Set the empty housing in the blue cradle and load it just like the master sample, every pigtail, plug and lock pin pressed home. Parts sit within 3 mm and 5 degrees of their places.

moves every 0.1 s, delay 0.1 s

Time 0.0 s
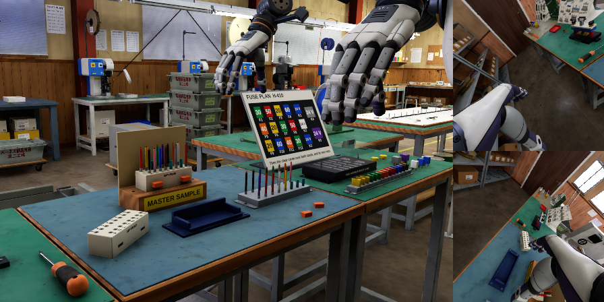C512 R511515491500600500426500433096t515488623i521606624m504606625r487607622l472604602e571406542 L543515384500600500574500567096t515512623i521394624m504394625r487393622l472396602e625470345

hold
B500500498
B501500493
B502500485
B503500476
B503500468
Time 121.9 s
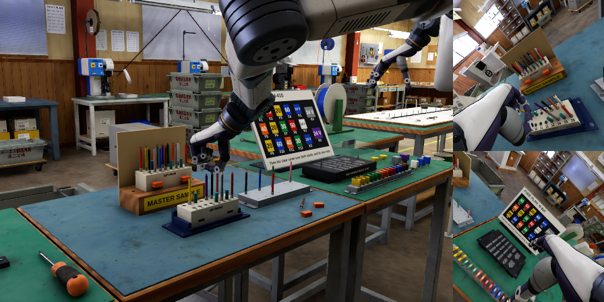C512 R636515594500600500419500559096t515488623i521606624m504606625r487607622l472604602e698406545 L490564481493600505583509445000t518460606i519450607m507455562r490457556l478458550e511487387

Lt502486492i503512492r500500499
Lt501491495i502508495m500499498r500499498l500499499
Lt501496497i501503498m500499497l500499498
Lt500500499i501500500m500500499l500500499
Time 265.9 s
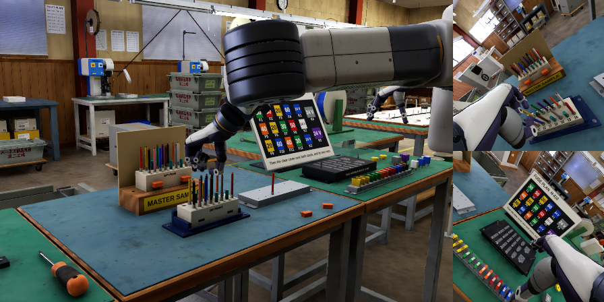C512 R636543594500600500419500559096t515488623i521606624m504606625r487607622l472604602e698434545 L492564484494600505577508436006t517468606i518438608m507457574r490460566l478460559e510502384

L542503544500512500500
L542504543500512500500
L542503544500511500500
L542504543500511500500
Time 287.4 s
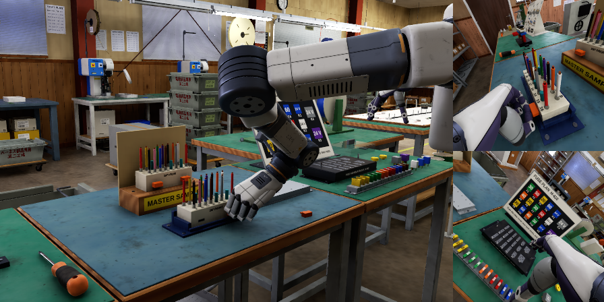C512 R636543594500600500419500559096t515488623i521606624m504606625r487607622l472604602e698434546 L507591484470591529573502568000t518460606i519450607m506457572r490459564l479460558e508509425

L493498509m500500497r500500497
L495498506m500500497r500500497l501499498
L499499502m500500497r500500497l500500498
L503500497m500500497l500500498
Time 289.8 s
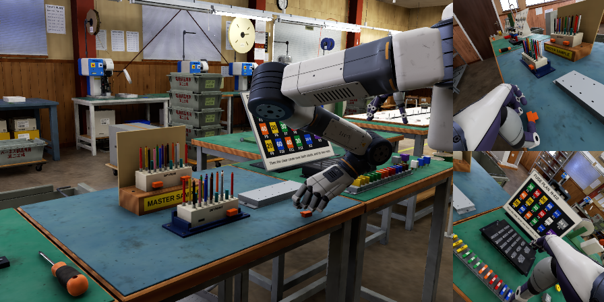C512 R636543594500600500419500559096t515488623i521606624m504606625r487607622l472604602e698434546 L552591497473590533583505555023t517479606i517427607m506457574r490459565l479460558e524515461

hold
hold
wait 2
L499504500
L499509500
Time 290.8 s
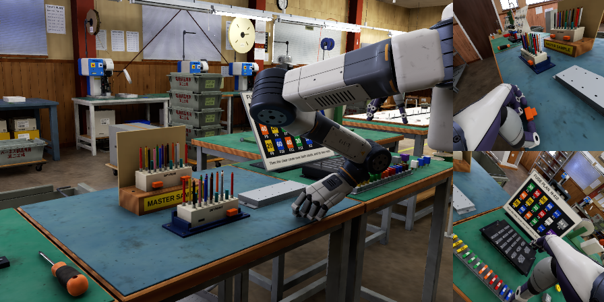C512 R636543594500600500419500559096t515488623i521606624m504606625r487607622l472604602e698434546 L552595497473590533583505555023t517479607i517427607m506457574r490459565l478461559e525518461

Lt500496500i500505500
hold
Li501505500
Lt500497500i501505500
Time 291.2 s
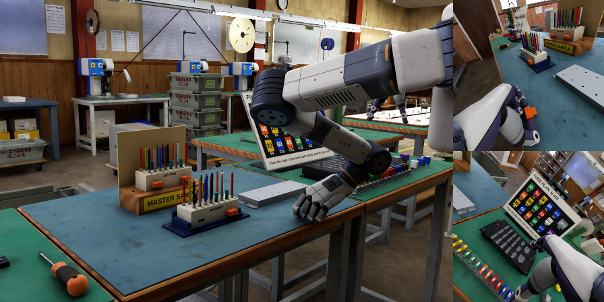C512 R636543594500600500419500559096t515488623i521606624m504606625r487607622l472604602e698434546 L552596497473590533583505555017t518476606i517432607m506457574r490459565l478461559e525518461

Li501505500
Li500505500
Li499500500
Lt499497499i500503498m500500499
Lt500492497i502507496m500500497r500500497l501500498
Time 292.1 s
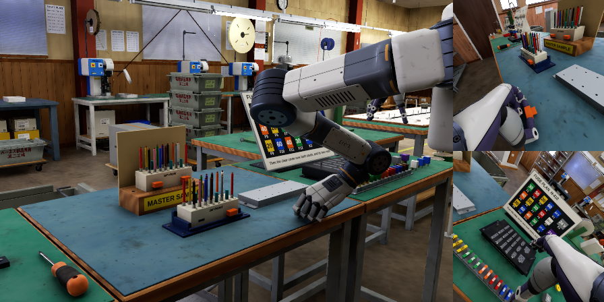C512 R636543594500600500419500559096t515488623i521606624m504606625r487607622l472604602e698434546 L552596497473590533583505555012t518472606i518435607m507457571r490459563l479461557e525518461

Lm500500497r500500497l500500498
Lm500500497l500500498
Lm500500497r500499497l500499498
L500495500
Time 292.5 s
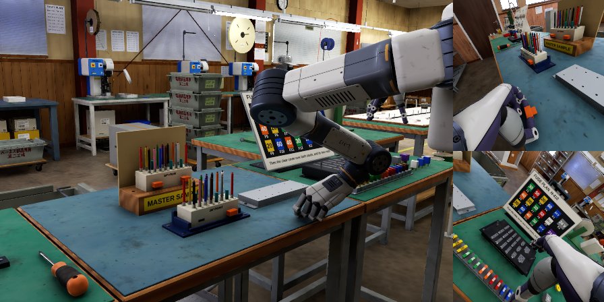C512 R636543594500600500419500559096t515488623i521606624m504606625r487607622l472604602e698434546 L552596497473590533583505555011t518472606i518435607m507457566r490459559l479460554e525518461

L499486500m500499497r500499498l500499498
L490482496500499500500
L475485488500498500500t499498498r499499498l500499498
L460492480500497500500
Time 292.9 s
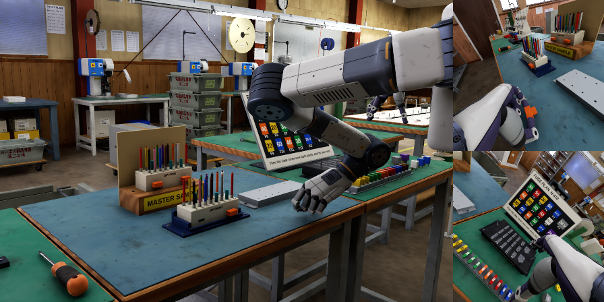C512 R636543594500600500419500559096t515488623i521606624m504606625r487607622l472604602e698434546 L550591496473591533583505555012t518472606i518435607m507456563r490458557l478459552e523515460

L451498476500496500500
L446501474500496499500
L446501473500496499500
L446501472500496499500
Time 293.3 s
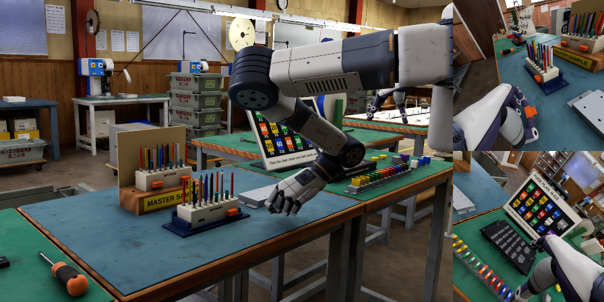C512 R635543594500600500419500559096t515488623i521606624m504606625r487607622l472604602e698434546 L528590485472591531580504560012t518472606i518435607m507456563r490458556l478458551e511505441

L446501473501496500500
L447502473501496500500
L446502473501496500500
L450501476500497499500e494497451
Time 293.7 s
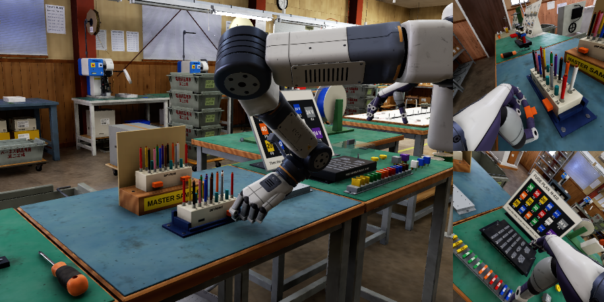C512 R636543594500600500419500559096t515488623i521606624m504606625r487607622l472604602e698434546 L509591476471591531577503564012t518472606i518435607m507456563r490458556l478458551e507501427

L455501478500497500500r500499500
L466501482500497500500
L476500488
L486500493500499500500
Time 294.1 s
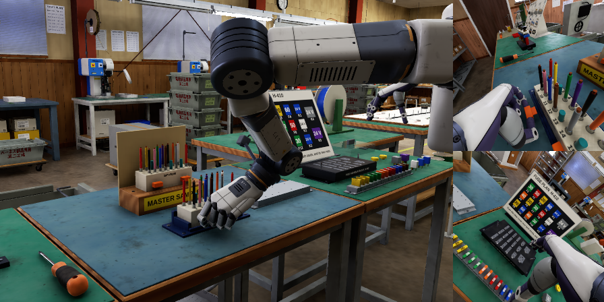C512 R635543594500600500419500559096t515488623i521606624m504606625r487607622l472604602e698434545 L492591467470591530574502567012t518472606i518435607m507456563r490457556l478458551e505499410

hold
hold
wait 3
L499500502t500495498i501508497
L497500504t500494497i501509496
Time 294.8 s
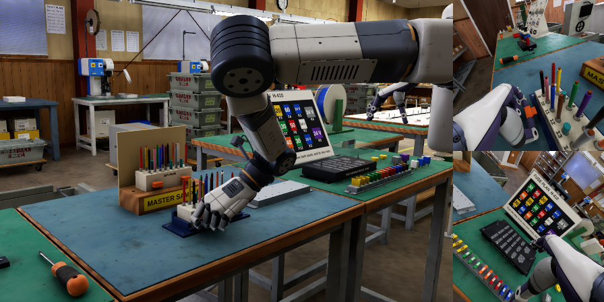C512 R636543594500600500419500559096t515488623i521606624m504606625r487607622l472604602e698434545 L491591467470591530574502567012t518472606i518435607m507456563r490457556l478458551e505499409

L496500505t501491497i502511496
L497500504m500499500
L497500504t500491496
L496500504
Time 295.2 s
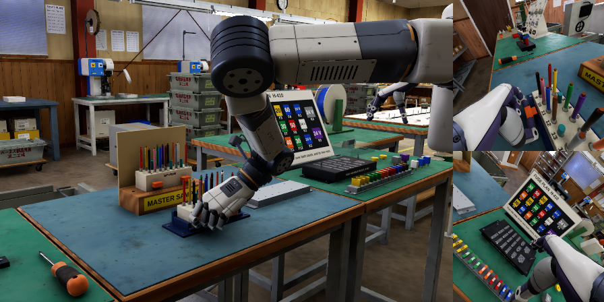C512 R636543594500600500419500559096t515488623i521606624m504606625r487607622l472604602e698434545 L489591468470591530574503567012t518472607i518436608m507455563r490457556l478458551e505499410

L496500505501498500500
L496499505501496500500
L496499506500496500500t502488495i502513494
L495499506t502486493i502515492
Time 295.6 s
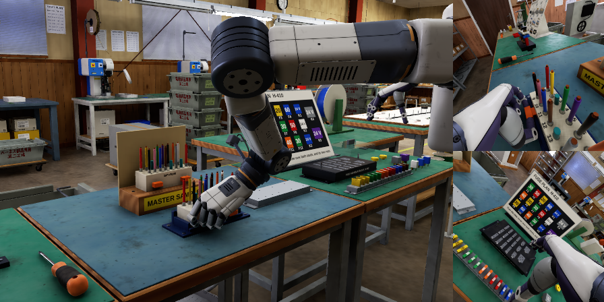C512 R636543594500600500419500559096t515488623i521606624m504606625r487607622l472604602e698434545 L488591469470591529572502569012t517472607i518436608m507455563r490457556l478458551e505499411

L496500505500499500500t503484493i502517491
Lt504482491i504519489
Lt504480490i504521488
Lt505479489i505522487
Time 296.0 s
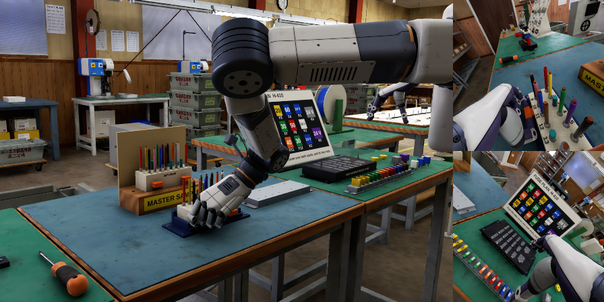C512 R636543594500600500419500559096t515488623i521606624m504606625r487607622l472604602e698434545 L488591470469591528571502571012t516472607i517435608m507455563r490457556l478458551e505499412

hold
L497499503500501500500t502489495i501512494
L498500502500504500500t499500500i500501500
L498500501500505500500t500502500i500498500
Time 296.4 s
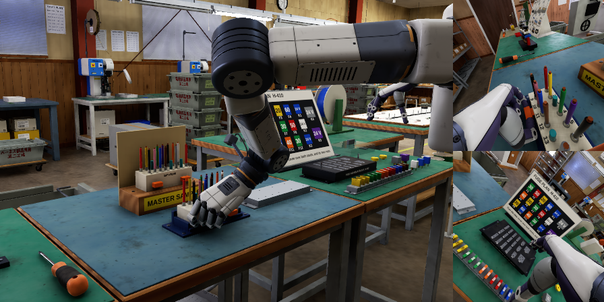C512 R636543594500600500419500559096t515488623i521606624m504606625r487607622l472604602e698434545 L488591470470591528571502570012t516472607i517435608m507455563r490457556l478458551e505499412

Lt500505502i500496500
Lt500505501
L500500500t500503500
L503500497t500500499i499498500m500501505r500502504l500502504
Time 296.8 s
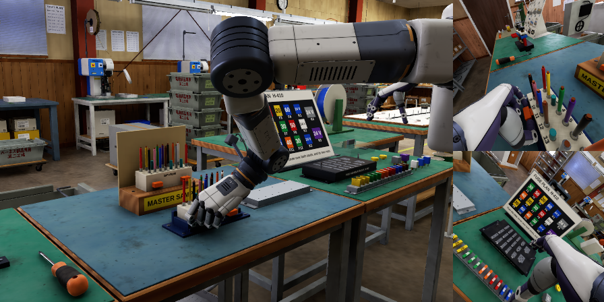C512 R636543594500600500419500559096t515488623i521606624m504606625r487607622l472604602e698434545 L488591470471591530574502567018t516476608i517432608m507455563r490457556l478458551e505499411

L506500493t501499499m500500506r500501503l500501503
L508500492m500500506r500502507l501502506
L509501493i500500499m500500505r500500504
L507501496m500501505r500500504l500500503
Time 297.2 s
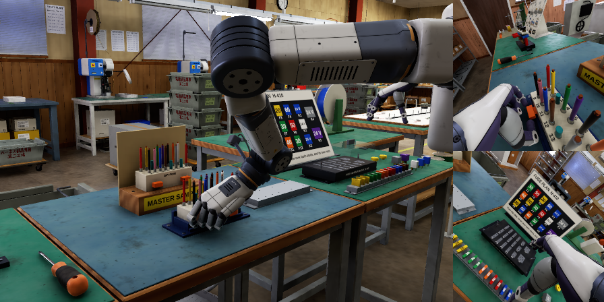C512 R636543594500600500419500559096t515488623i521606624m504606625r487607622l472604602e698434545 L490591468471591530574502567019t516476607i517430608m507455569r490459561l478460556e505499409

L504501498r500500502l500500502
Lr500500502l500500502
hold
Lt501495500i500505500m500500501r500501502
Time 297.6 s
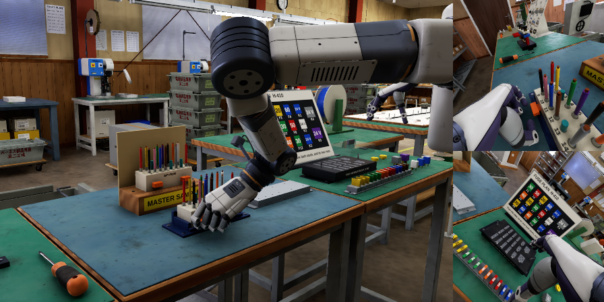C512 R636543594500600500419500559096t515488623i521606624m504606625r487607622l472604602e698434545 L491591467471591530574502567018t516476607i517430608m507456574r490459565l478461559e505499409

hold
Li501505500
Li501505500
Lt500499500i500505500
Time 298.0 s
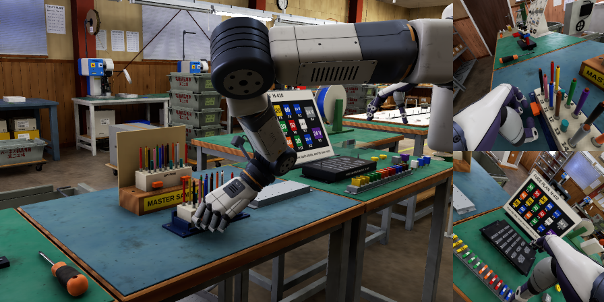C512 R636543594500600500419500559096t515488623i521606624m504606625r487607622l472604602e698434545 L491591467471591530574502567011t517471607i518435608m507456574r490460566l478461559e505499409

Lt500498500i500505500
Lt500497500i500505500
Lt500496500i500505500
Lt500496500i500505500
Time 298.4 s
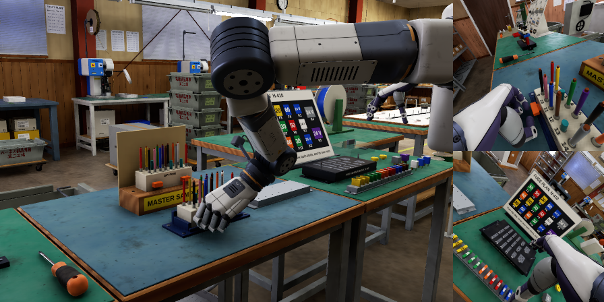C512 R636543594500600500419500559096t515488623i521606624m504606625r487607622l472604602e698434545 L491591467471591530574502567005t517469607i518442608m507456574r490460566l478461559e505499409

Lt500496500i500505500
Li500505500
Lt500497500i500504500
Lt500497500
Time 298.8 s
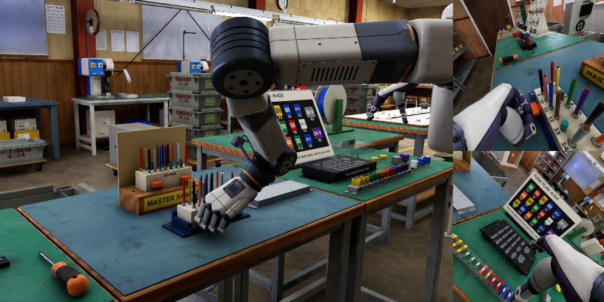C512 R636543594500600500419500559096t515488623i521606624m504606625r487607622l472604602e698434545 L491591467471591530574502567000t517464607i519448608m507456574r490460566l478461559e505499409

Lt500496499
L498500501t500495499
L496500504t500495499i500501499
L494499506t501499499i501502498
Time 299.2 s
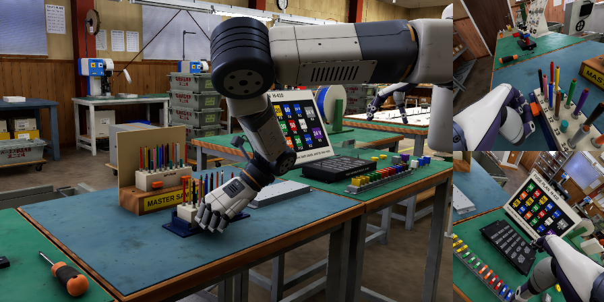C512 R636543594500600500419500559096t515488623i521606624m504606625r487607622l472604602e698434545 L491591467471591530574502567000t517461607i519448608m507456574r490460566l478461559e505499409

L493498508t501499498i501503498m500500497r500499498l501500499
L492498510501500501500t501495497i501506497r500500497l501500498
L491498511t502487492i503512492m500500497
L492499510t503480487i504518487m500500497r500500497l500500498
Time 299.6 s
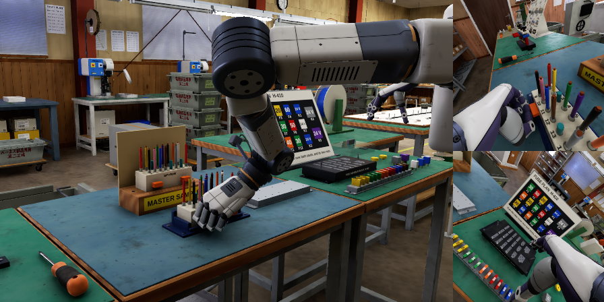C512 R636543594500600500419500559096t515488623i521606624m504606625r487607622l472604602e698434545 L490591468471591529574502568000t518460606i519449607m507456572r490460564l479460558e505499410

Li504518486m500500497r500500497l500500498
L495497507i504518487m500500497l501500498
L499498503t503481486m500500497r500500497l501499498
L504499497i504518486m500500497l501499498
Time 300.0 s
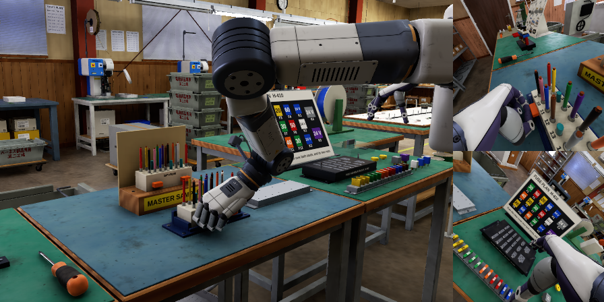C512 R636543594500600500419500559096t515488623i521606624m504606625r487607622l472604602e698434545 L490591468470591530574502567000t517459606i519449607m507456568r490460561l479460555e505499410

L509500492m500500497r500499497l500500498
L510501489t503480486m500500497r500499497l500500498
L507500492m500500497l500500498
Li504518486m500499498r500499498l500499498
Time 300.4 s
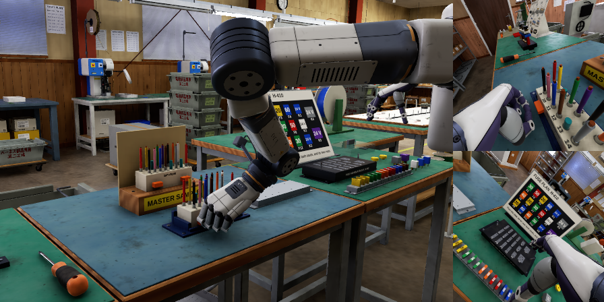C512 R636543594500600500419500559096t515488623i521606624m504606625r487607622l472604602e698434545 L493591466470591530574502567000t517459606i520450607m507456564r490459557l479460552e505500408

hold
Lr499499499l500499499
L501499499r499498499
L508494492t503485489i504514489m500499498r500499498l500499499
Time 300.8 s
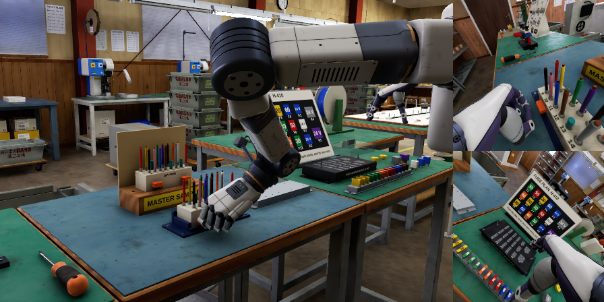C512 R636543594500600500419500559096t515488623i521606624m504606625r487607622l472604602e698434545 L493591465470591530574502567000t517459606i520450607m507455563r490458556l478459551e506500407

L514487484t502488491i503511491e502501480
L516477482t501497497i501502497m500501501r500501501l500501501e502495473
L514471483t497515505i498482505m500502507r500502507l501501503e503491475
L511467488t497529506i496468506m499502509r500502510l501502506
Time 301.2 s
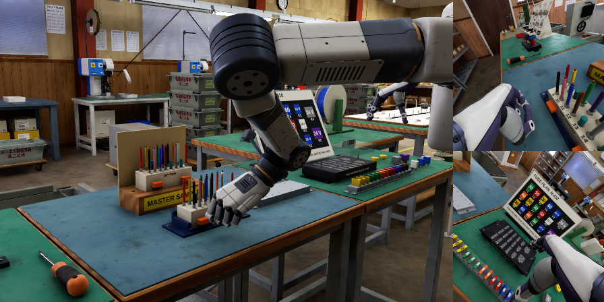C512 R636543594500600500419500559096t515488623i521606624m504606625r487607622l472604602e698434546 L498585460470591530574502567000t517459605i520449607m507455562r490458556l478459551e506499401

L509465491t497529506r500501507l501502508
L508464492t499518501i498483501m500500506r500500504
L507465492i499495500m500500505r500500502
L507465491r500500502
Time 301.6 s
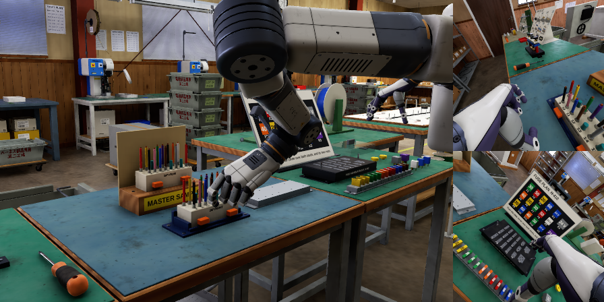C512 R636543594500600500419500559096t515488623i521606624m504606625r487607622l472604602e698434545 L502571456470591530574502567037t514489612i516418613m506457572r490460565l479461559e507493393

L507466492m500500501
L507470493t501500500
L505477495
L503486497t500499501i500501500
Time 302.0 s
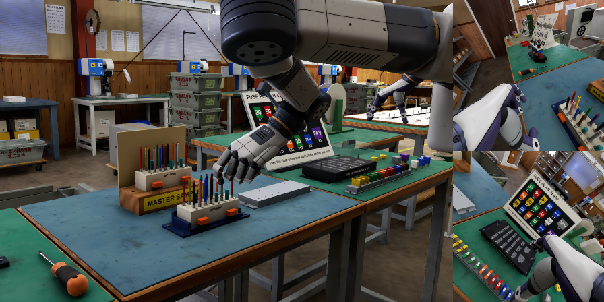C512 R636543594500600500419500559096t515488623i521606624m504606625r487607622l472604602e698434545 L504559453470591530574502567038t515489611i515417613m506456574r490460566l479461559e509487386

Lt500499500
Lt500499500
hold
hold
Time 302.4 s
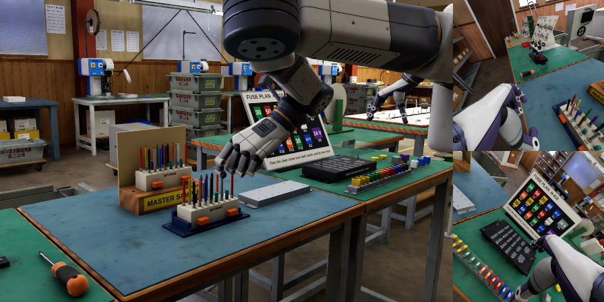C512 R636543594500600500419500559096t515488623i521606624m504606625r487607622l472604602e698434545 L505556452470591530574502567036t515488612i515418613m506457574r490460566l479461559e510486384

hold
hold
hold
hold
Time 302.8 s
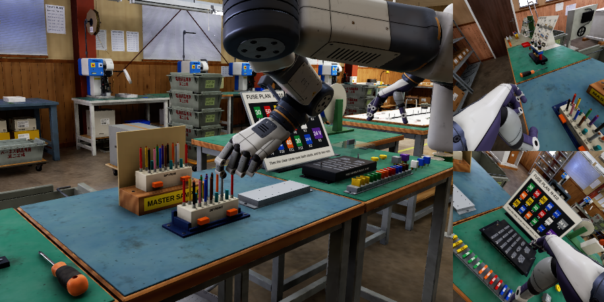C512 R636543594500600500419500559096t515488623i521606624m504606625r487607622l472604602e698434545 L505556452470591530574502567036t515488612i515418613m506457574r490460566l479461559e510486384

hold
hold
hold
hold
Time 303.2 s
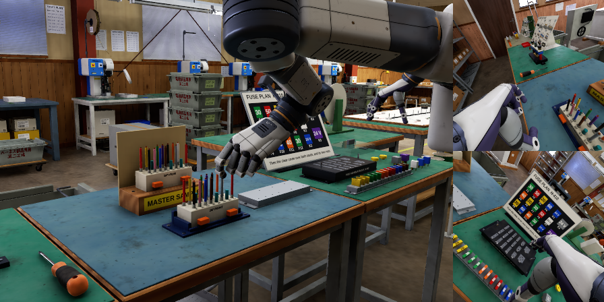C512 R636543594500600500419500559096t515488623i521606624m504606625r487607622l472604602e698434545 L505556452470591530574502567036t515488612i515418613m506457574r490460566l479461559e510486384

done
